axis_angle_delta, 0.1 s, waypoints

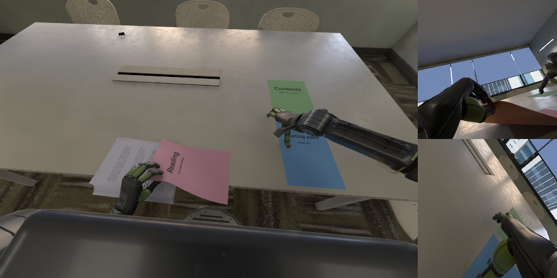R 503 -264 773, 7 -13 -99, 94 33 2, 96, tips 15 -36 106, 21 130 107, 3 130 108, -13 131 104, -30 124 84. L 248 178 843, 77 -50 -40, -48 -4 -87, 7, tips 19 -38 125, 21 -52 121, 4 -68 125, -12 -68 122, -28 -71 109. Base. Head 5 58. Camera 88 5 1324, 54 4 -84, 8 -100 0

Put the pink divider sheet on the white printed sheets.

right position: 4.4 -3.1 0.1; rotation: 0.01 -0.07 -1.00 7.5; thumb: 0.0 -0.1 0.0; index: 0.0 -0.1 0.0; middle: 0.1 0.0 0.0; little: 0.0 0.1 -0.1
left position: 0.1 3.6 -0.1; rotation: 0.11 0.95 -0.31 0.2; gripper: 0.0; thumb: 0.1 -0.3 -0.2; index: 0.0 0.3 -0.1; middle: 0.0 0.0 0.0; ring: 0.0 0.0 0.0; little: 0.0 -0.1 0.0
base: 0.0 -0.1 0.0
head: -0.1 -0.1
